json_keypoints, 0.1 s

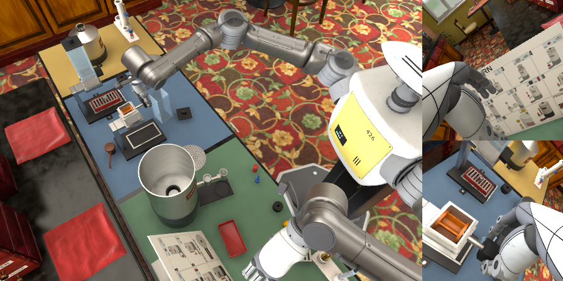R 750 -392 211, -17 27 -95, 28 -91 -31, 30, tips 15 27 134, 26 74 135, 6 74 135, -11 47 60. L 562 278 334, 0 0 -100, -89 -45 0, 72, tips 11 -7 134, 25 -95 135, 7 -95 135, -11 -43 71. Base. Camera 715 364 1076, -15 -51 -85, -96 28 0
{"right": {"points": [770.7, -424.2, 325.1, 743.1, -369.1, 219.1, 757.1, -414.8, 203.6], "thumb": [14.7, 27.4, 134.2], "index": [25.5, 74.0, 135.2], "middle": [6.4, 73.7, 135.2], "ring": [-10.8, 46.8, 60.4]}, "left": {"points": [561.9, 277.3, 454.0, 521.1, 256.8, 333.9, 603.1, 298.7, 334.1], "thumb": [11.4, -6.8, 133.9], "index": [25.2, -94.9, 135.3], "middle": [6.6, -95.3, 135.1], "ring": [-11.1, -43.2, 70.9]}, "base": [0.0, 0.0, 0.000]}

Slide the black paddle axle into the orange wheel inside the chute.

{"right": {"points": [784.4, -419.6, 324.3, 759.0, -371.5, 215.9, 768.7, -403.2, 205.2], "thumb": [14.8, 48.6, 128.2], "index": [24.5, 64.1, 132.5], "middle": [6.7, 63.9, 132.1]}, "left": {"points": [562.4, 277.4, 453.8, 521.5, 256.9, 333.7, 603.4, 298.8, 333.9], "thumb": [11.3, -7.1, 133.9], "index": [25.2, -95.1, 135.3], "middle": [6.6, -95.5, 135.1], "ring": [-11.1, -43.3, 70.5]}, "base": [0.2, 0.0, 0.000]}
